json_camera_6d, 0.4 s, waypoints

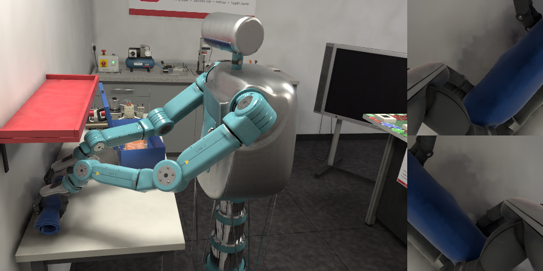R -543 196 1330, -24 92 31, -92 -11 -38, 42, tips 15 16 124, 21 74 126, 4 73 125. L -512 258 1180, -24 91 35, 97 21 13, 40, tips 15 -16 124, 21 -72 126, 4 -70 125. Base. Camera 768, 6 -93 -37
{"right": {"position": [-0.543, 0.196, 1.330], "rotation": [0.320, 0.373, -0.871, -0.918, -0.106, -0.382], "gripper": 0.042, "thumb": [0.015, 0.016, 0.124], "index": [0.021, 0.074, 0.126], "middle": [0.004, 0.073, 0.125]}, "left": {"position": [-0.512, 0.258, 1.180], "rotation": [-0.047, -0.370, 0.928, 0.970, 0.206, 0.132], "gripper": 0.040, "thumb": [0.015, -0.016, 0.124], "index": [0.021, -0.072, 0.126], "middle": [0.004, -0.070, 0.125]}, "base": [0.000, 0.000, 0.000]}

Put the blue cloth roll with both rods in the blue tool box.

{"right": {"position": [-0.533, 0.179, 1.324], "rotation": [0.320, 0.373, -0.871, -0.919, -0.100, -0.381], "gripper": 0.027, "thumb": [0.017, 0.039, 0.119], "index": [0.020, 0.059, 0.122], "middle": [0.004, 0.066, 0.123]}, "left": {"position": [-0.502, 0.240, 1.175], "rotation": [-0.047, -0.371, 0.927, 0.969, 0.208, 0.132], "gripper": 0.025, "thumb": [0.017, -0.038, 0.120], "index": [0.021, -0.057, 0.122], "middle": [0.004, -0.061, 0.122]}, "base": [0.000, 0.000, 0.000]}
